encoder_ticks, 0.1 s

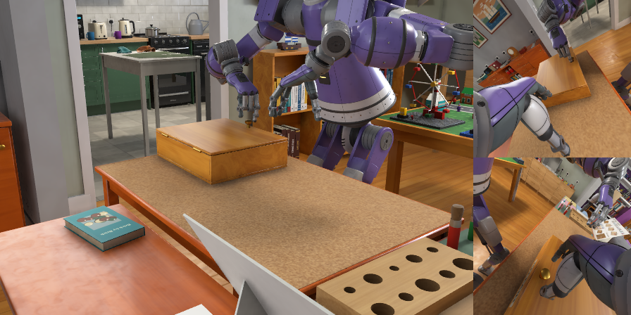R joints 44 48 -38 138 72 -78 -26, 293 -77 915, 0 -1 -100, 1 100 -1, 38, tips 15 10 124, 15 84 126, 7 44 74, -10 40 66. L joints 34 78 -15 131 97 -63 -31, 349 218 979, 0 0 -100, -33 94 0, 96, tips 15 12 123, 21 -104 125, 4 -106 125, -13 -107 122. Torso joints 454. Base. Camera 1166 1122 1239, -54 -78 -30, -82 57 -1
2554,2597,1615,3614,2863,1160,1754,38,15,10,124,15,84,126,7,44,74,-10,40,66,2438,2936,1881,3536,3152,1336,1693,96,15,12,123,21,-104,125,4,-106,125,-13,-107,122,454,0,0,2048

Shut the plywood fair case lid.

2580,2609,1643,3637,2906,1143,1783,61,15,-8,124,15,100,126,7,44,73,-10,40,65,2438,2936,1880,3537,3152,1336,1694,96,16,13,123,21,-105,125,4,-107,125,-13,-107,121,454,0,0,2048
